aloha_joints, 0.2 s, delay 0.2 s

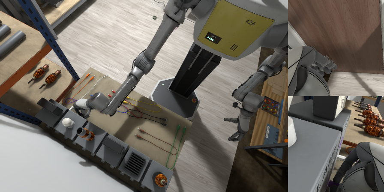R joints 28 13 9 59 -30 -68 103, 699 -509 830, 39 -1 -92, -4 -100 0, 0, tips 18 40 122, 19 61 123, 7 48 68, -11 47 60. L joints -32 26 -20 133 -16 -66 67, 331 327 848, 12 -17 -98, -82 -58 0, 104, tips 9 10 133, 25 -112 135, 7 -113 135, -11 -113 131. Torso joints 840. Base. Camera 763 -116 1720, -38 -12 -92, -48 87 8
[-0.563, 0.450, -0.357, 2.330, -0.271, -1.153, 1.175, 1.00, 0.009, 0.010, 0.133, 0.025, -0.112, 0.135, 0.007, -0.113, 0.135, -0.011, -0.113, 0.131, 0.489, 0.219, 0.150, 1.028, -0.518, -1.189, 1.789, 0.00, 0.018, 0.040, 0.122, 0.019, 0.061, 0.123, 0.007, 0.048, 0.068, -0.011, 0.047, 0.060, 0.840, 0.000, 0.000, 0.000]

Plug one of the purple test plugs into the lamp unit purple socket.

[-0.559, 0.450, -0.358, 2.328, -0.270, -1.157, 1.174, 1.00, 0.009, 0.010, 0.133, 0.025, -0.112, 0.135, 0.007, -0.113, 0.135, -0.011, -0.113, 0.131, 0.517, 0.225, 0.146, 0.980, -0.518, -1.172, 1.804, 0.00, 0.022, 0.069, 0.106, 0.025, 0.036, 0.105, 0.007, 0.048, 0.068, -0.011, 0.047, 0.060, 0.840, 0.000, 0.000, 0.000]
